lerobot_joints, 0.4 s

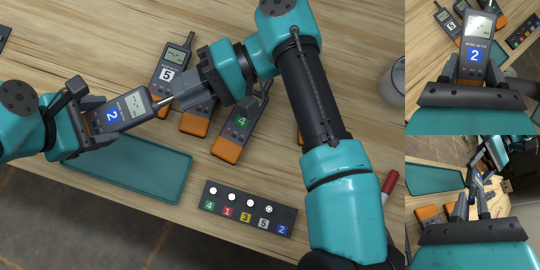R joints -13 65 43 52 95 -168, 713 68 176, -45 85 -28, 28 43 86, 19. L joints 0 31 96 36 37 -92, 658 198 147, 34 -63 -69, -88 -47 -1, 55. Camera 491 11 920, 21 2 -98, 11 -99 0
{"right_j1.pos": -13.3, "right_j2.pos": 64.6, "right_j3.pos": 43.3, "right_j4.pos": 52.1, "right_j5.pos": 95.1, "right_j6.pos": -167.8, "right_grip.pos": 20, "left_j1.pos": -0.1, "left_j2.pos": 31.0, "left_j3.pos": 95.7, "left_j4.pos": 35.8, "left_j5.pos": 37.2, "left_j6.pos": -92.1, "left_grip.pos": 58}

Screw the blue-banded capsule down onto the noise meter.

{"right_j1.pos": -13.2, "right_j2.pos": 64.7, "right_j3.pos": 43.2, "right_j4.pos": 52.1, "right_j5.pos": 95.3, "right_j6.pos": -167.7, "right_grip.pos": 9, "left_j1.pos": 0.0, "left_j2.pos": 30.9, "left_j3.pos": 95.7, "left_j4.pos": 36.0, "left_j5.pos": 37.3, "left_j6.pos": -92.2, "left_grip.pos": 48}
